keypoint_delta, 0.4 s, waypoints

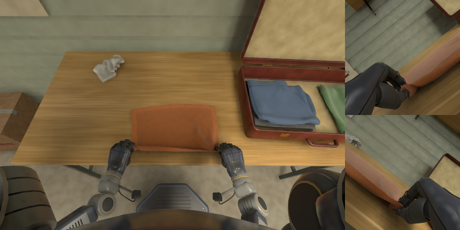R 204 676 216, -11 76 64, -13 -65 75, 0, tips 14 40 125, 21 51 126, 5 49 126, -13 48 122, -28 50 109. L -177 675 223, 11 76 64, -12 65 -75, 0, tips 19 -45 122, 21 -61 126, 4 -57 125, -12 -53 122, -27 -55 109. Base. Head 0 60. Camera 1500, 0 87 50, 100 0 0

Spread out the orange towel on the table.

R501492502504518475500504499t501493500i499512499m499513499r500512500l500511500 L498492502496520473501502501t496516502i500501498m500497500r500493500l500493500 B500500500
